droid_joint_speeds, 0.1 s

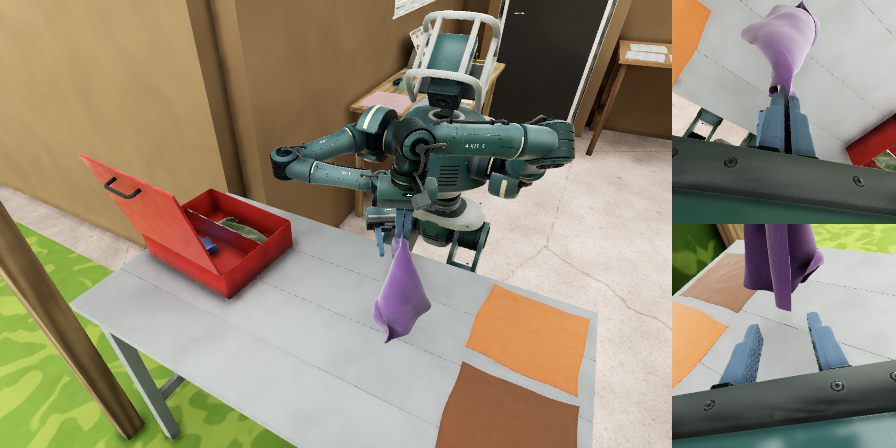R joints 85 32 -95 137 16 -70 81, 413 35 175, 73 55 -39, 61 -79 3, 45. L joints 129 16 -111 66 128 -97 72, 509 94 325, 0 -1 -100, 45 -89 1, 2. Torso joints 359. Base. Camera 1115 339 833, -66 -45 -60, -55 84 -2

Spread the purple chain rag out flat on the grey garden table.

[-0.04, -0.04, 0.01, 0.01, -0.06, -0.08, 0.07, 0.59, 0.00, 0.00, 0.00, 0.00, 0.00, 0.00, 0.00, 0.97, 0.000, 0.000, 0.000, 0.00]
